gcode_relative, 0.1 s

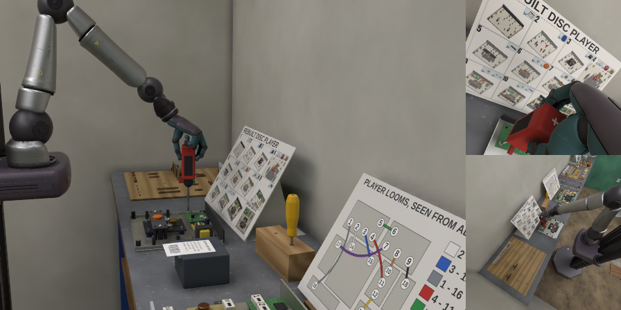R 513 10 1026, 0 1 -100, 98 -18 0, 36, tips 15 20 124, 23 71 125, 6 71 125, -10 43 56, -22 42 51. Base. Camera 216 -1545 1368, 27 94 -21, 96 -27 1

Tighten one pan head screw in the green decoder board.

G91 G1 X0.0 Y0.0 Z0.0 A0.0 B0.0 C0.0 S20.8
